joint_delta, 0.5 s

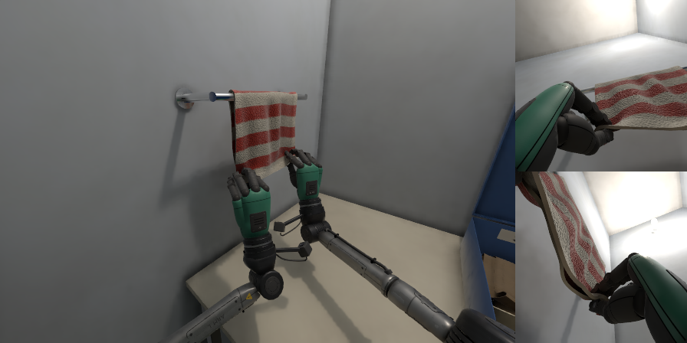R joints 80 9 -64 43 61 66 -6, 769 -37 305, 84 37 40, -36 -17 92, 2, tips 16 36 126, 23 54 127, 6 53 127, -13 47 122, -28 49 110. L joints 57 15 -56 89 -107 -75 94, 628 70 300, 83 39 39, 35 16 -92, 0, tips 16 -35 125, 21 -50 126, 8 -49 127, -13 -47 122, -27 -49 110. Torso joints 143. Base. Head 5 5. Camera 215 8 459, 94 9 -34, 8 -100 -2

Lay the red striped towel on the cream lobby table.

R463617508697557409422498t504539480i495475489m499485492r500500500l500500500 L477475503557532520424500t504462481i498521490m497513493l500500500 B500500500
